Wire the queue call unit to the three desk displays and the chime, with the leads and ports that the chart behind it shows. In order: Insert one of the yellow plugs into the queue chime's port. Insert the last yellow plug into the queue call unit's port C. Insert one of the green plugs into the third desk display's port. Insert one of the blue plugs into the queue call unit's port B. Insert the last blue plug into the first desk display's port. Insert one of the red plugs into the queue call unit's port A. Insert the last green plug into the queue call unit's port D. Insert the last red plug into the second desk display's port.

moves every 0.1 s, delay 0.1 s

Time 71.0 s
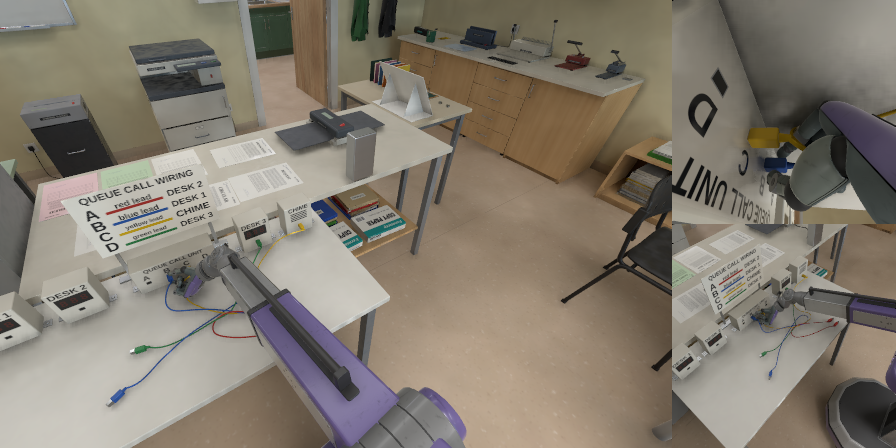C541 R369696407402501519495596472008t516528622i515567623m506536585r491530575l482532567e434661383

Rt499499500r500501503l500500503
hold
R501499499
Rt500501500
hold
Ri500499500
hold
R508498496501499500500
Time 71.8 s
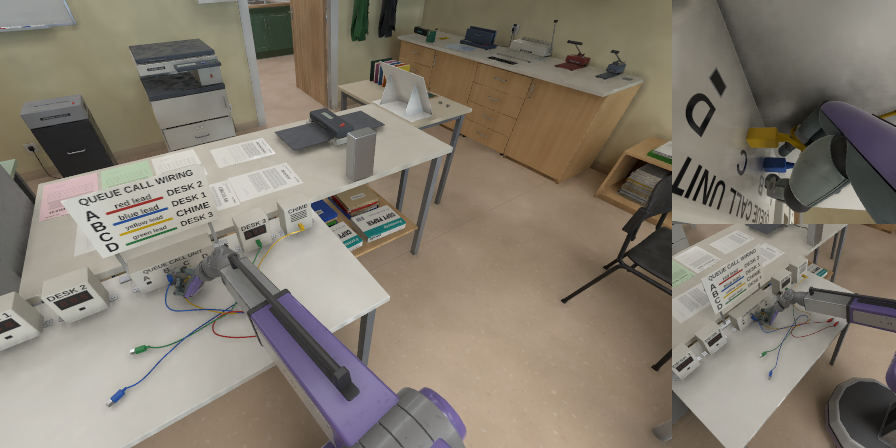C541 R369696407402501519495596472009t515528622i515568623m506536587r491531578l481532570e434661383

R520495490504497500500
R528490487508494501500
R526486489512491501500
R520484492514488502500
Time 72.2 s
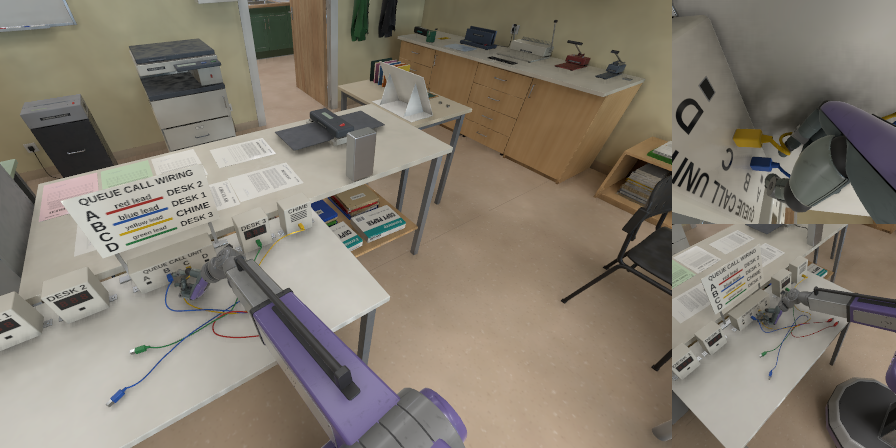C541 R377694403401499513496598479009t515528622i515567623m506536587r491531578l481532570e443658379

R512484494515488502500
R507485493516488502500
R504488489516488502500
R502491485515488502500
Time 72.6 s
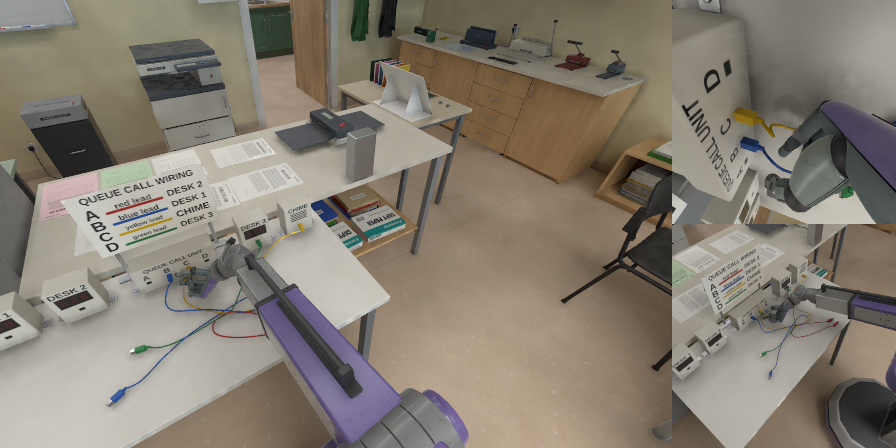C541 R382688399400496495496600501009t515528622i515567623m506536587r491531578l481532570e447655378

R501493483515488502500
R500494481516487502500
R499495480516487501500
R499496478516488501500
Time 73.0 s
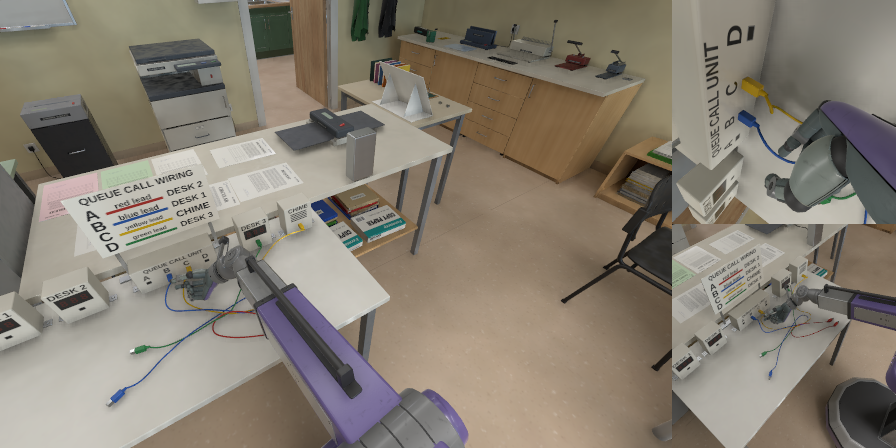C541 R382685391403497476491597523009t515528622i515567623m506536587r491531578l481532570e448654373

R498496478515488502500
R498497477515488502500
R497497476515488502500
R497497476515488502500
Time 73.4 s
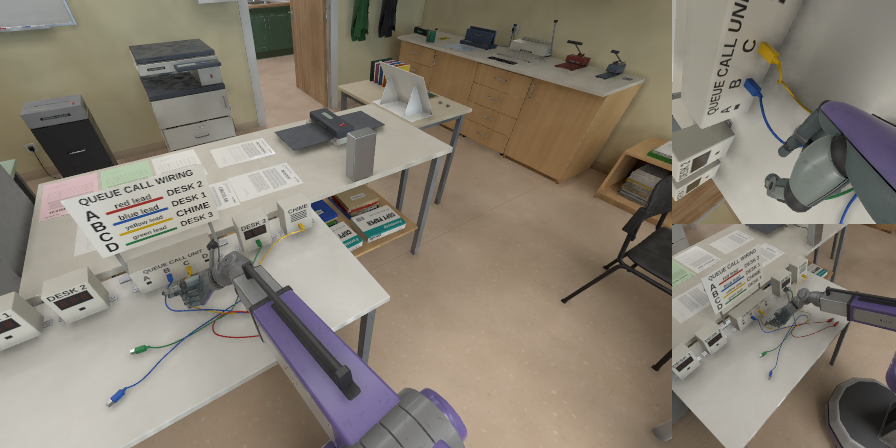C541 R381684381409503459484589542009t515528622i515567623m506536587r491531578l481532570e447653367

R496497475515488502500
R496498474516487502500
R496498474516487502500
R496498474516488502500
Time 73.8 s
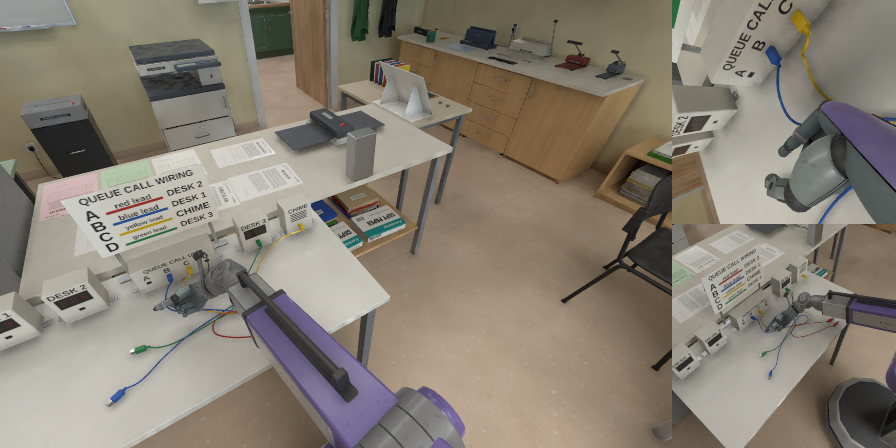C541 R379684370417511445472577557009t515528622i515567623m506536587r491531578l481532570e445652360

R496499474515488502500
R496499474515488501500
R496499475515488501500
R497500476516487502500
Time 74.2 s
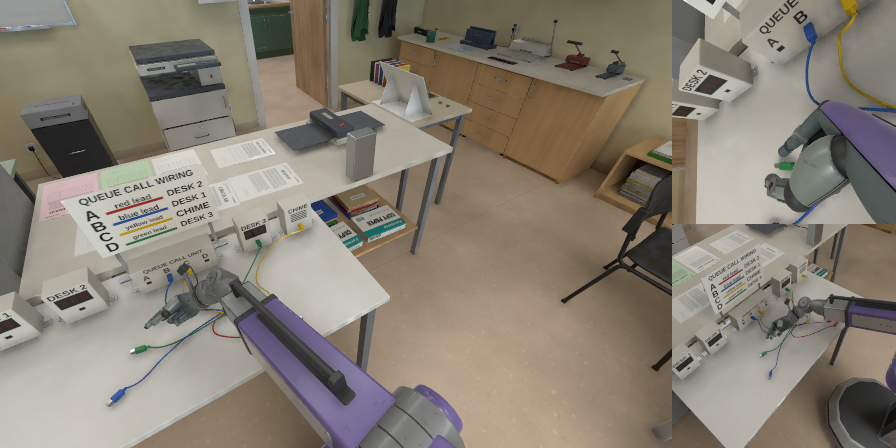C541 R377684359428524435460562567009t515528622i515567623m506536587r491531578l481532570e443651353

R496500476516487502500
R496501477515488502500
R496501478515488502500
R497502479515488502500
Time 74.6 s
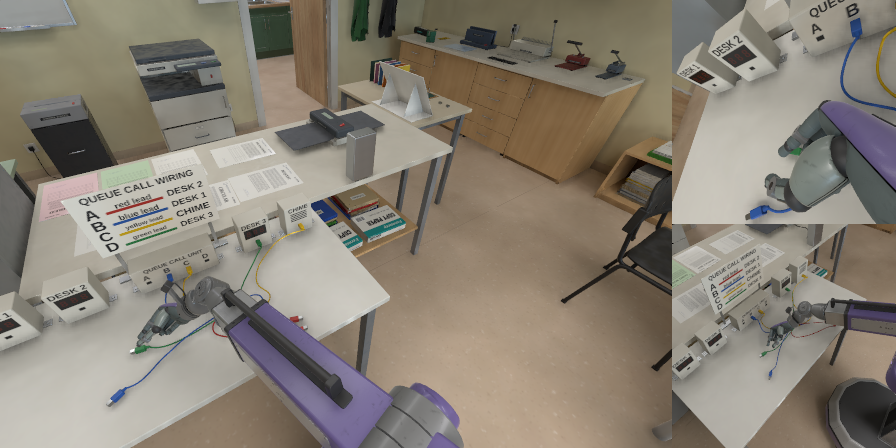C541 R376686349439538430446545571009t515528622i515567623m506536587r491531578l481532570e441650347

R497502480516488502500
R498504481516488502500
R497505483515488501500
R497506485515488501500
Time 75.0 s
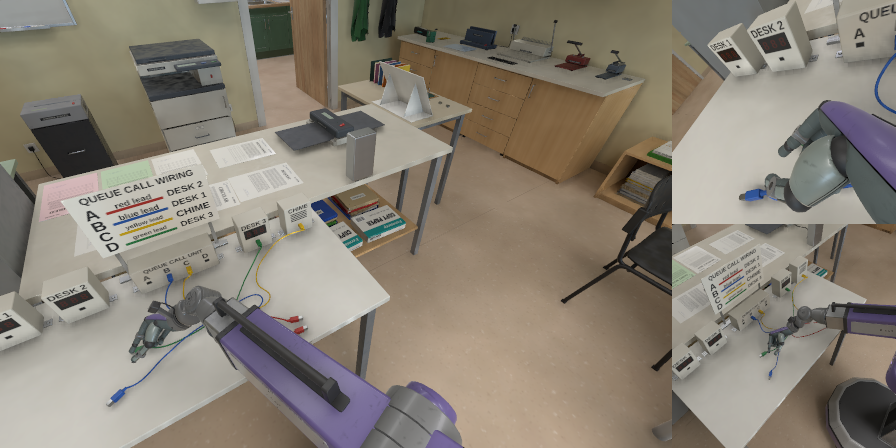C541 R374688340451553431433527569009t515528622i515567623m506536587r491531578l481532570e438650341

R498507486515487502500
R499509489515487502500
R499511492515488502500
R500509495512491501500
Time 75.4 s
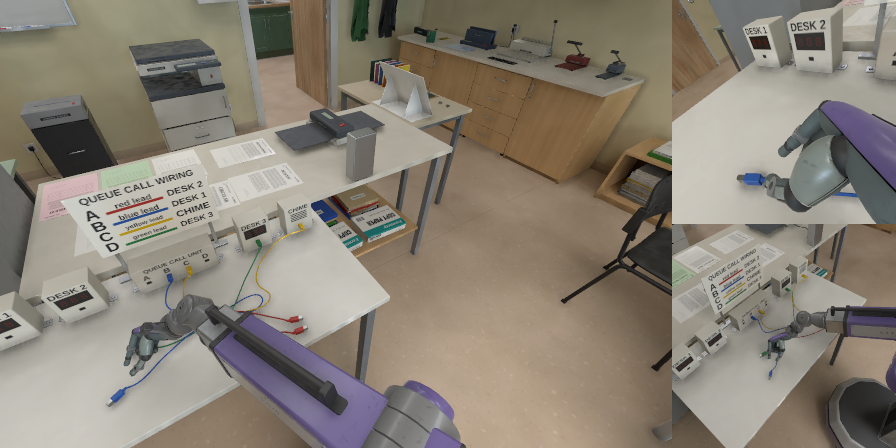C541 R373692335462567436420511559009t515528622i515567623m506536587r491531578l481532570e436652338

hold
R501500500
R501499501500500500500
hold
R497501495500499500500
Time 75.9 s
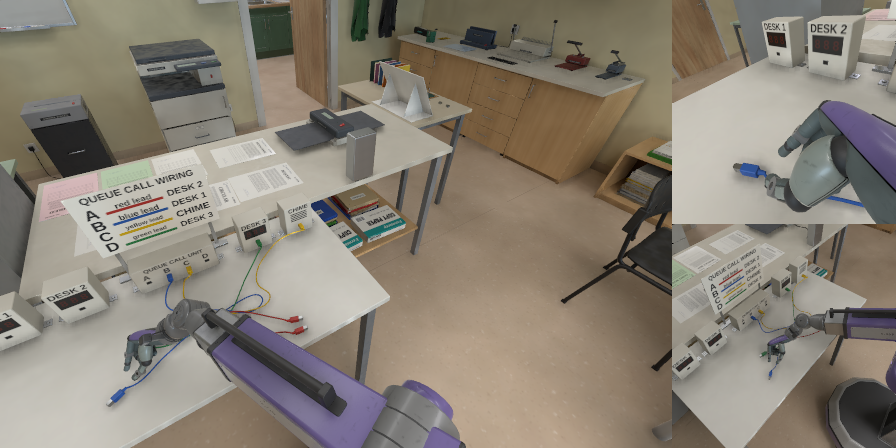C541 R373694334465572440417506555009t515528622i515567623m506536587r491531578l481532570e435652337

R490504485500497500500
R486508480500496500500
R487511481500497500500
R492512487500498500500
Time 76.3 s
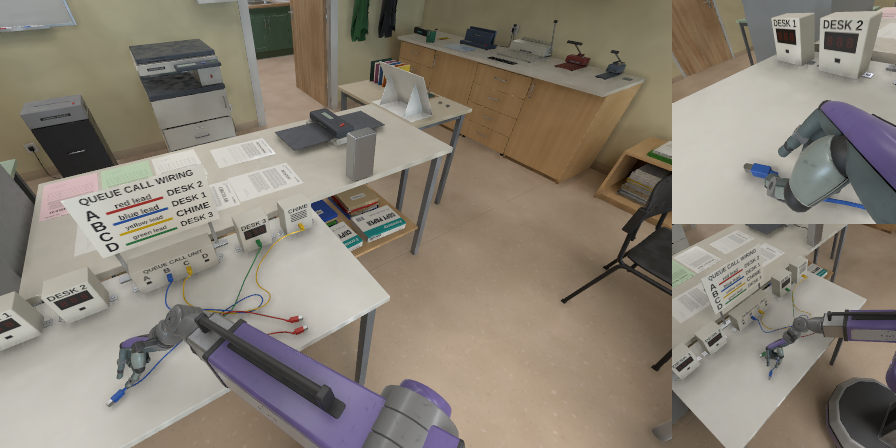C541 R369697328468572438415506552009t515528622i515567623m506536587r491531578l481532570e430655333

R496513492
R499510497
hold
R501500500
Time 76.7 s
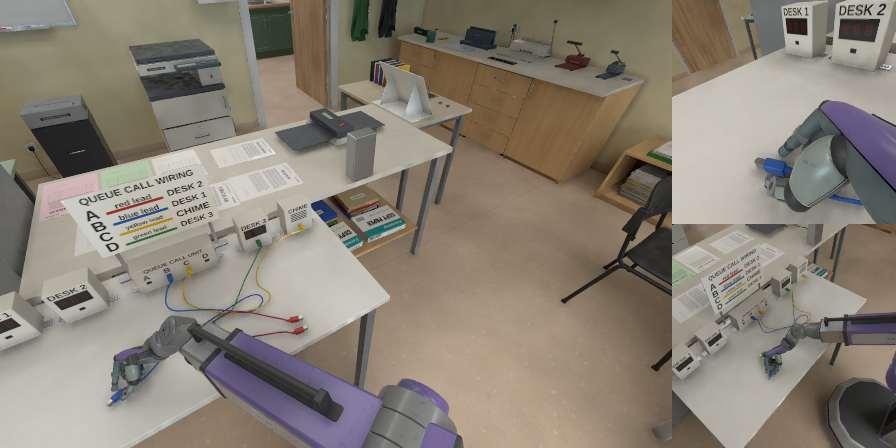C541 R367702325469572438414506551009t515528622i515567623m506536587r491531578l481532570e428659332

hold
hold
R500499500t500504500i501496500
R500500499501499500500t500505500i501494499
Rt500505500
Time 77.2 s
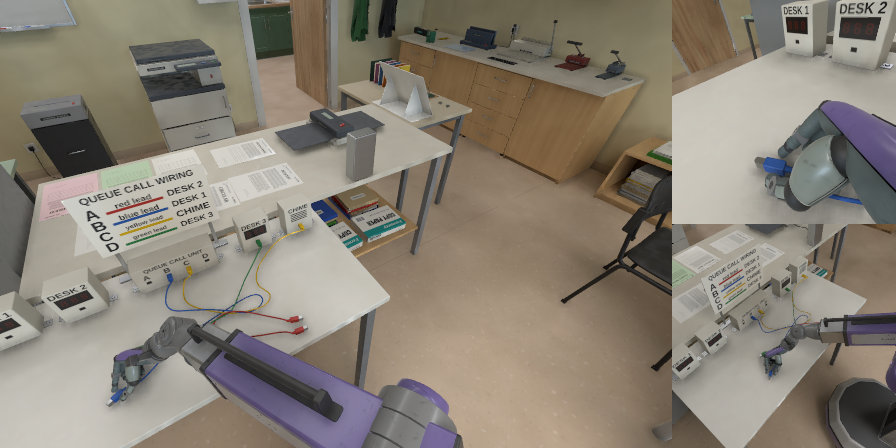C541 R367702325469572438414506550004t515531622i516564622m506536587r491531578l481532570e428659332

R501501500t500505500
R502501500t500505500i500502501
Rt500504500i499503501
R502499500t500500499i500501500
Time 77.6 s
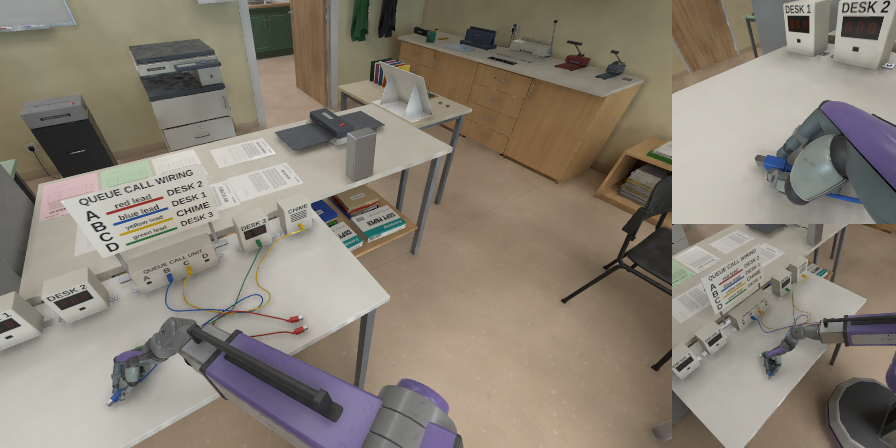C541 R367703325469573438414506550000t515536622i516564622m506536587r491531578l481532570e428659332

R502499499i500497500
R503499499t500498500i500498500
R503499499i499500500
Ri500498500
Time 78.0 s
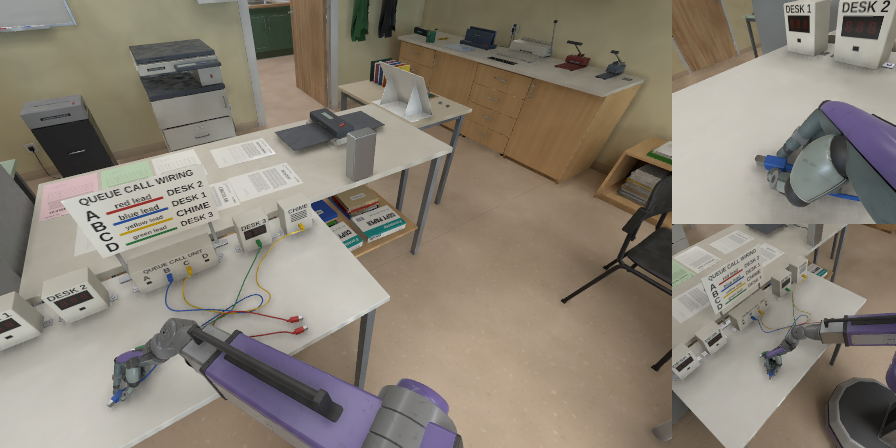C541 R367703325469573438414506550000t515535622i516562622m506536587r491531578l481532570e429659332

Ri501496499
Ri501495499
Rt500501499i500501500
Rt501509497i501495499m500500498r500500499l501500499
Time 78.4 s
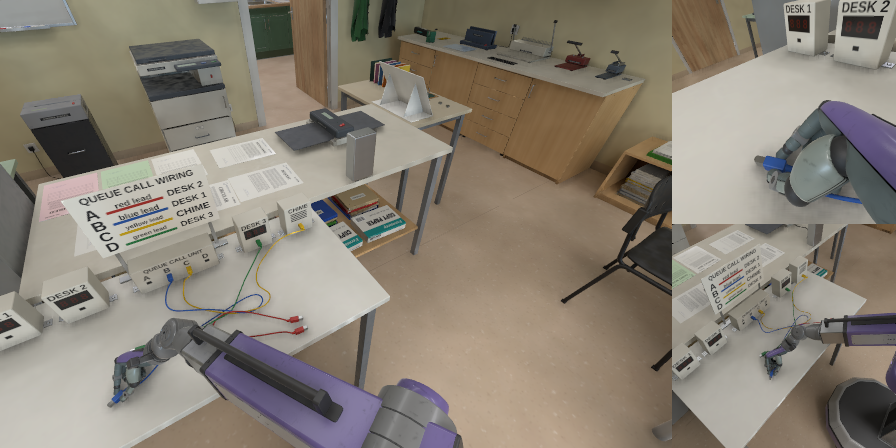C541 R368703325469573438414506550000t515534622i516560622m506536587r491531578l481532570e429659331

Rt502516494i502487497m500498496r500499496l502500497
Rt502519492i503481494m500498496l502499496
Rt502517493i503481494m500498496r500499496l502499496
Rt502518493i503480494m500498496r500499496l502499496
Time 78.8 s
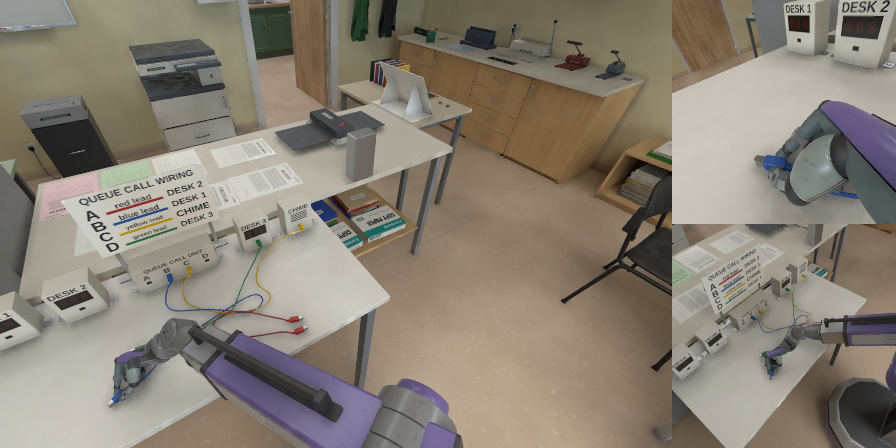C541 R368703325469573438414506550000t515537621i517560622m506534583r492530574l483531566e429659332

Rm500498496r500499496l501499496
Rm500499496r500499496l501499496
Rt503520492i501483494m500499496r500499496l501500497
Ri501484494m501499496r500499496l501500497
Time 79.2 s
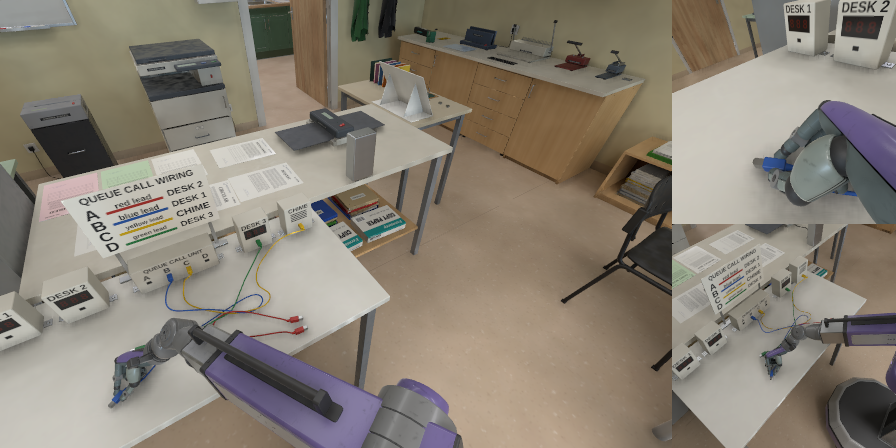C541 R368703325469573438414506550000t514535622i518557621m506532578r492529570l484530561e429659332

Rt504521491m501499496r500499496
Rm500499496r500499496l500501498
R502497501499501500500
R503487504495505500500m500500497r500500497l500501499
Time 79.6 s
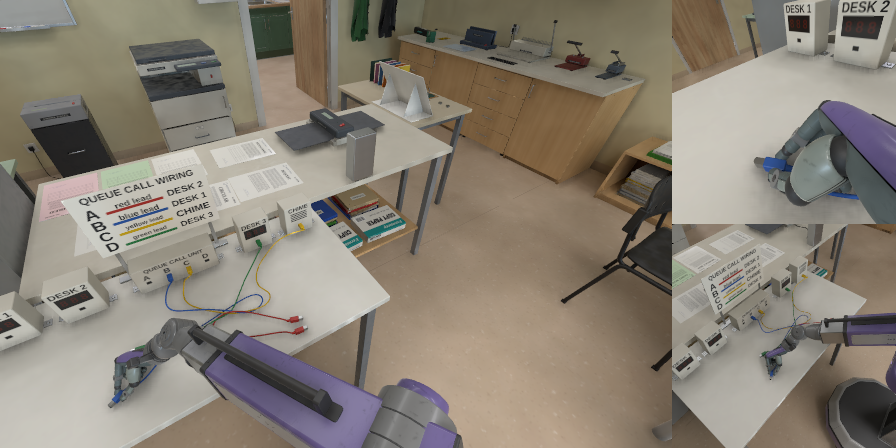C541 R368703325469572438414506550000t514535622i517557621m507531573r492528566l483531558e429659332

R505477508490508500500
R508476512487511500500
R510482515486512499500t505521491i503485495m500501498r500501498
R510486516485512499500
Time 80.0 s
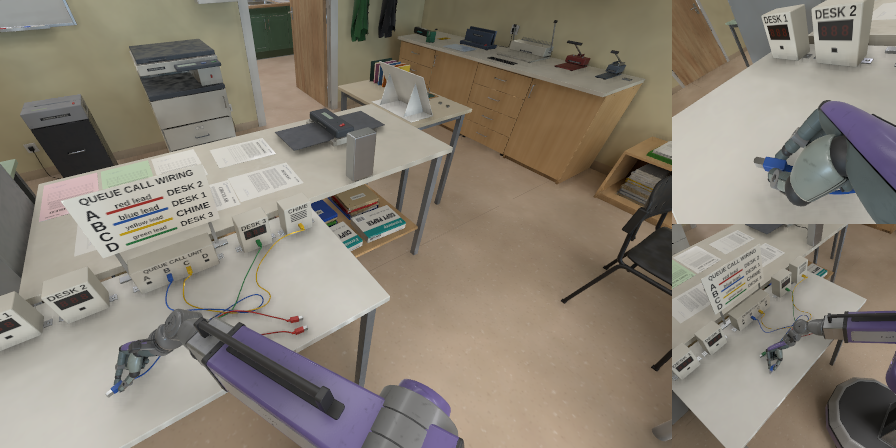C541 R370694329460562432422516560000t515535622i517557621m507532571r492528565l483531557e433654334

R510489517485512499500
R511491518486512499500
R511493519486513500500
R512494519485513500500
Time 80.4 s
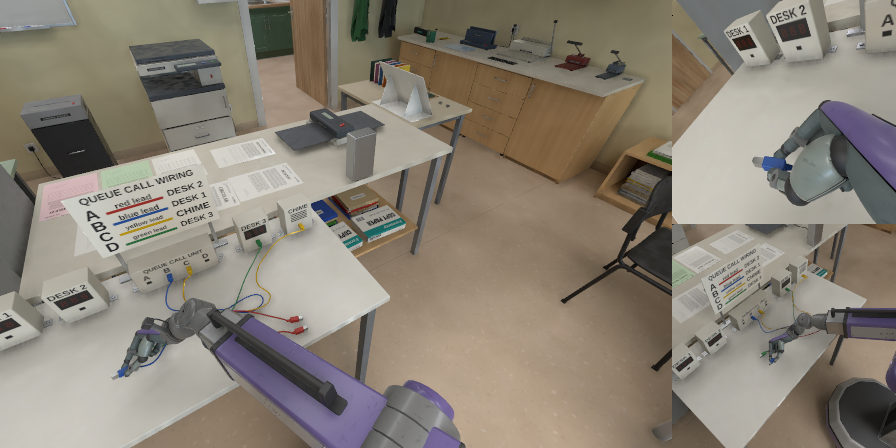C541 R374690336448547429434531569000t515535622i519557622m507532569r492529565l483531557e439653339

R511496518486511499500
R507498511492507499500
R503499504
hold
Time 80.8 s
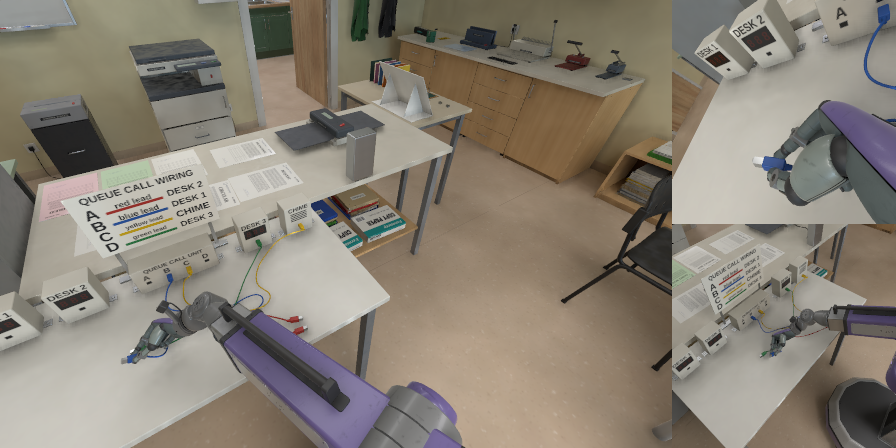C541 R376689341440538429442541571000t515535622i519557622m507532569r492529565l483531557e442654341

R501499500500500500500t505521491r499500498
hold
B501504500
B503512500
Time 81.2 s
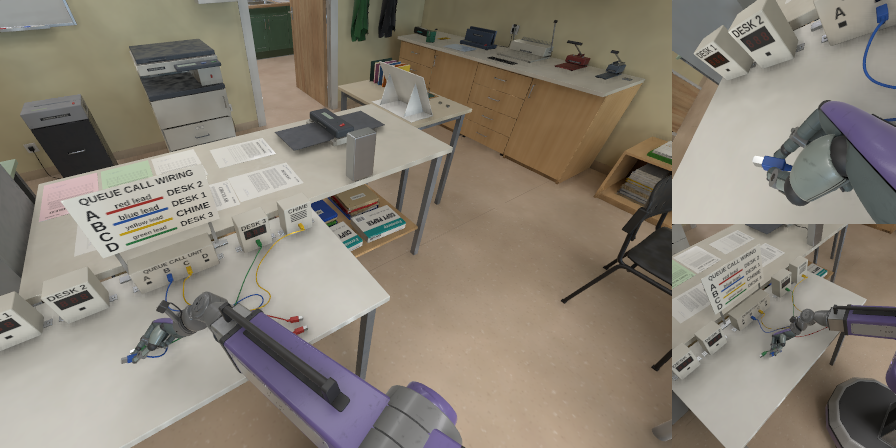C541 R376689341440538429442541571000t516535622i519557622m507532569r492528564l483531557e442654341

B505521500
B508529500
B510537500
B511544500
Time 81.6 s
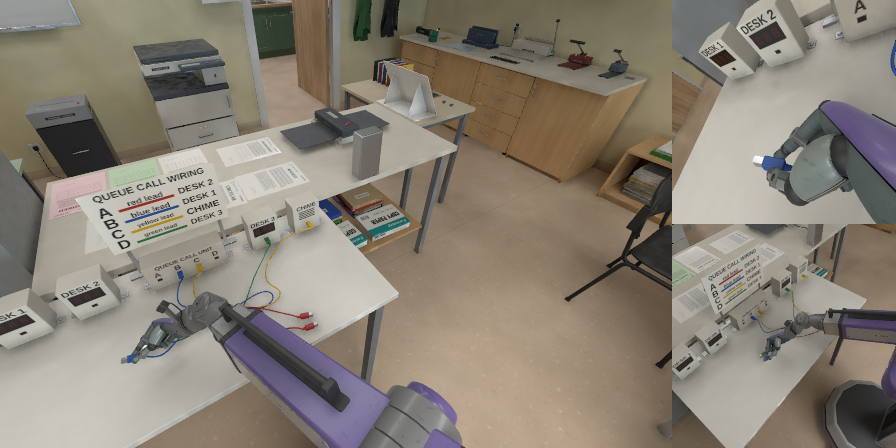C542 R371691339441538429442541570000t516535622i519557622m507532569r492528564l483531557e437656339

Rt505522490 B513551500
B515557500
B516561500
B516564500
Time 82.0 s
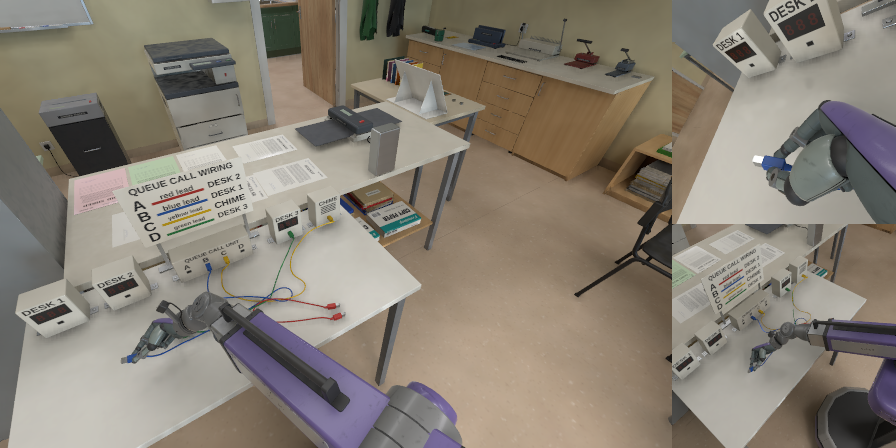C542 R370694339441538429442541571000t517536622i519558622m507532569r492528564l483531557e437659339

B517567500
B518569500
B518570500
B518569499
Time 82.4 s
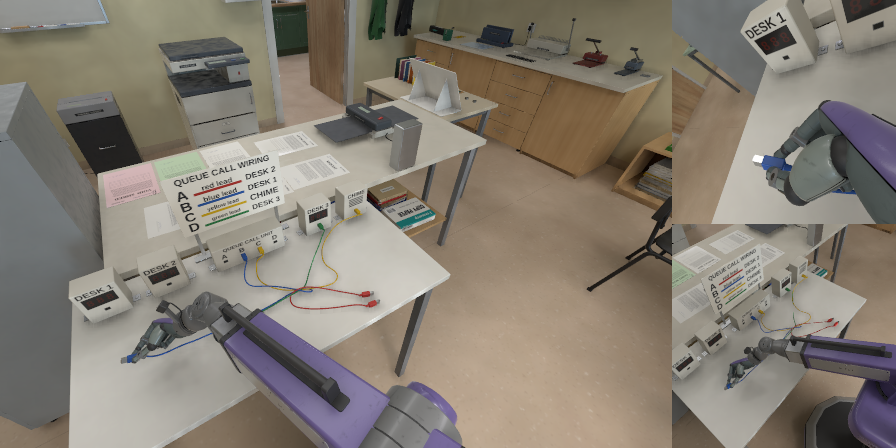C542 R365690333440538429442541571000t517536622i519558622m507532569r492528564l483531557e431655333

B517567499
B516562500
B515559500
B514555500
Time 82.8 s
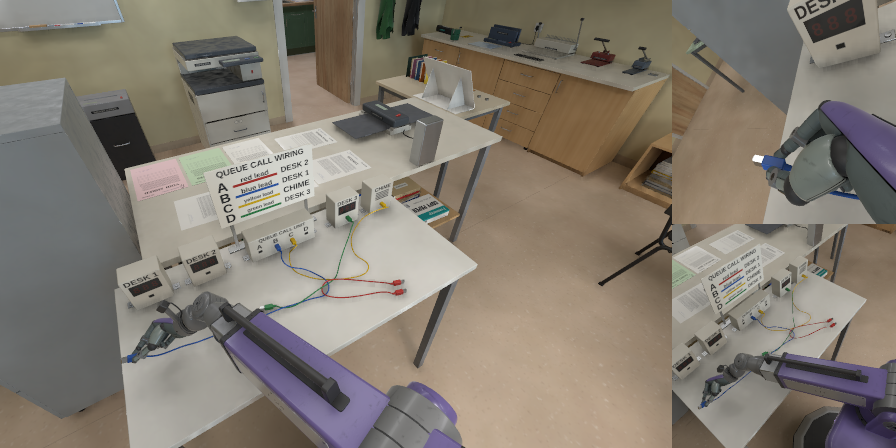C542 R369693339440538429442541571000t517536622i519558622m507532569r492528564l483531557e435657339

B513549500
B511542500
Rt505521491 B509534500
B507526500
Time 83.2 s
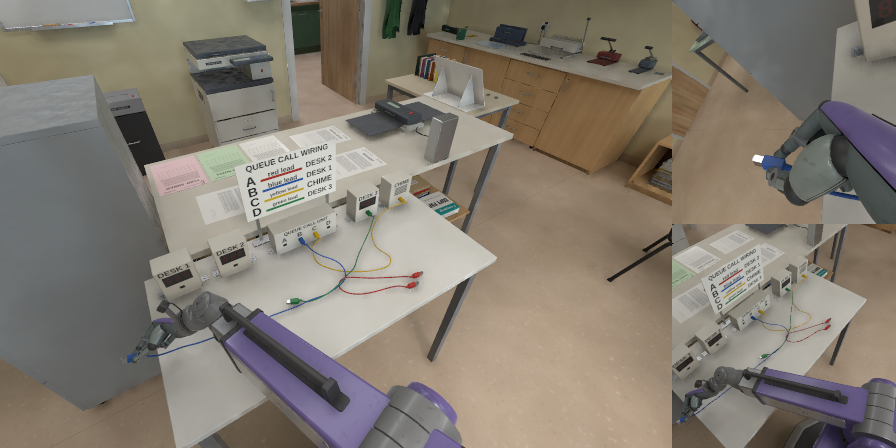C542 R373689340440538430443541571000t517536622i519558622m507532569r492528564l483531557e440653340

B505518500
B502510500
hold
hold
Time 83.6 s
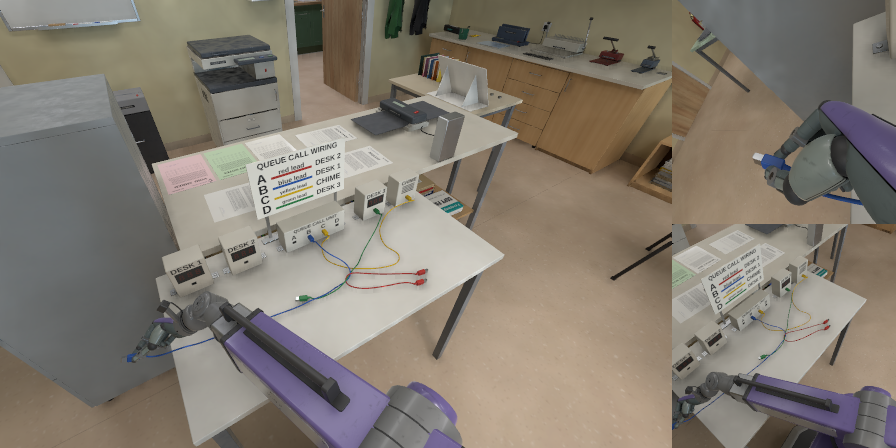C542 R376688341440538429442541571000t519535622i519558622m507532569r492528564l483531557e443653341

hold
hold
hold
hold
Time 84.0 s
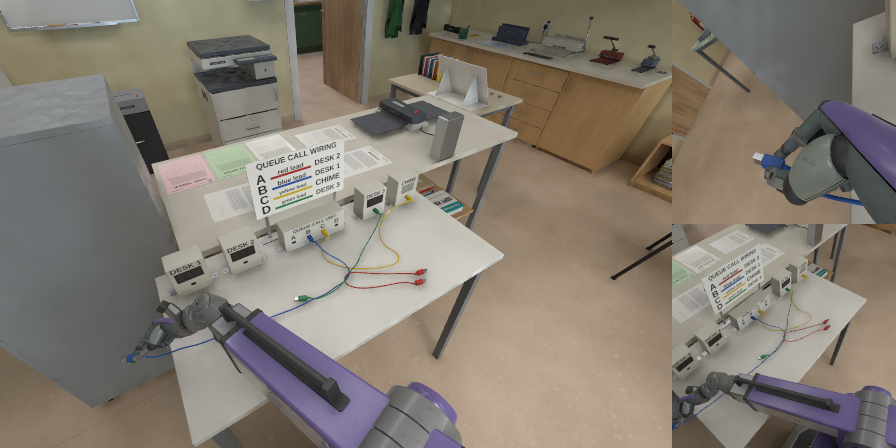C542 R376688340440538429442541571000t519535622i519558622m507532569r492528564l483531557e442653340

hold
R502499501499501500500
R506498508494505500500
R510498516488510499500
R512498519485512499500
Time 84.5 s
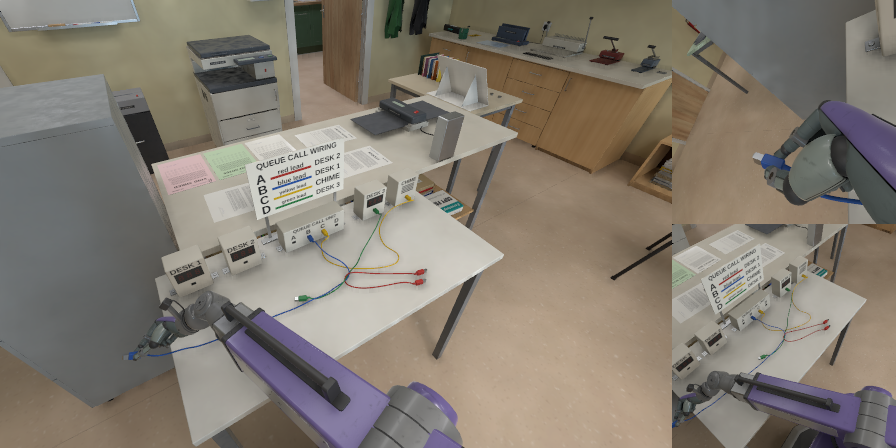C542 R377688344436533431448547571000t519535622i519558622m507532569r492528564l483531557e444654342

R513498520485512499500
R513499519485512499500
R513500519485513499500t501522491
R512500520485513499500
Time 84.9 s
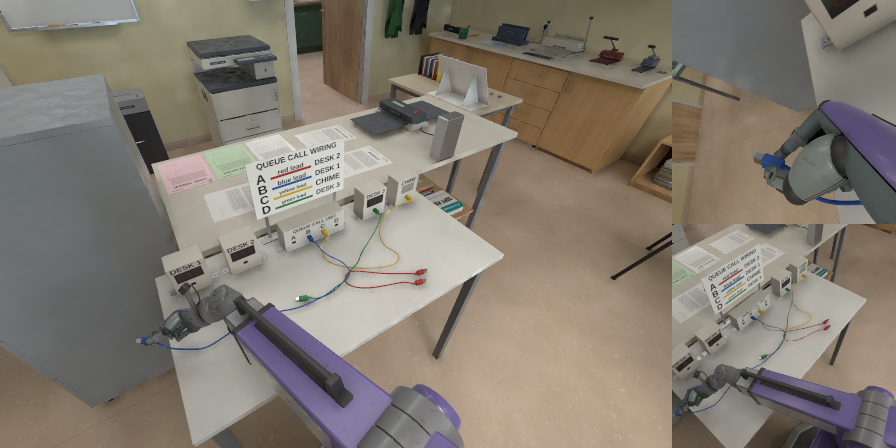C542 R382687352424519438461563567000t519535622i519558622m507532569r492528564l483531557e449655346

R512499520486512499500
R512499519486512499500
R512500519486513499500
R512500518486513499500
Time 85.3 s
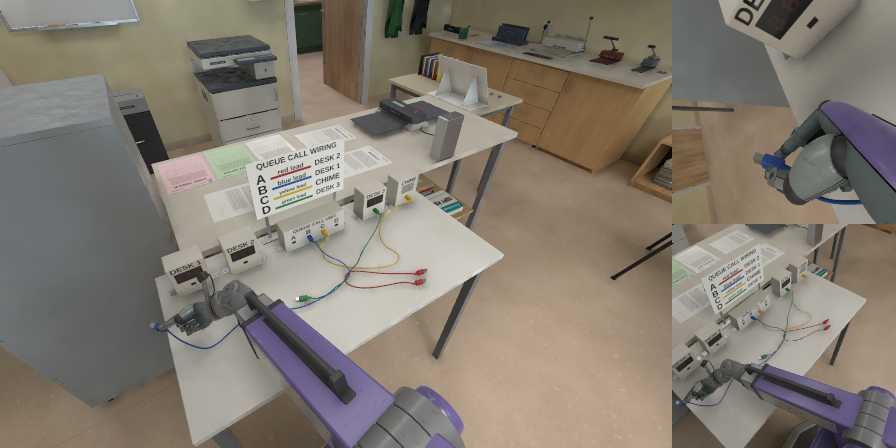C542 R386687361414508450474577558000t519535622i519558622m507532569r492528564l483531557e454656349

R512500518486512499500
R511501518485512499500
R510501518485512499500
R510501517486513499500
